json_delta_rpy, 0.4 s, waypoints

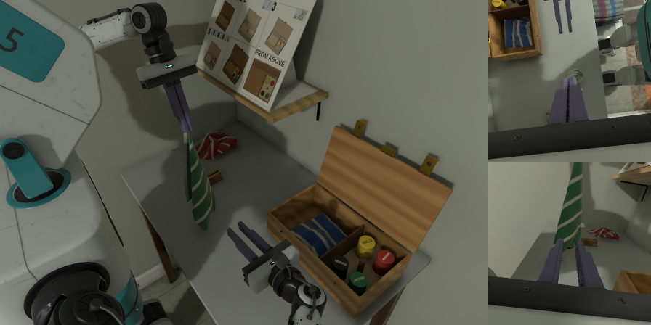R 401 -78 152, 0 99 -10, 100 1 0, 23. L 399 118 371, 1 -34 -94, -100 -1 0, 1. Base. Camera 143 -538 818, 41 65 -64, 82 -58 -5

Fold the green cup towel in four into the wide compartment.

{"right": {"position": {"x": 0.4, "y": 3.6, "z": -2.6}}, "left": {"position": {"x": 2.5, "y": -0.8, "z": 1.0}, "rotation": {"roll": 0.0, "pitch": 0.0, "yaw": 3.4}, "grip": 0.00}}
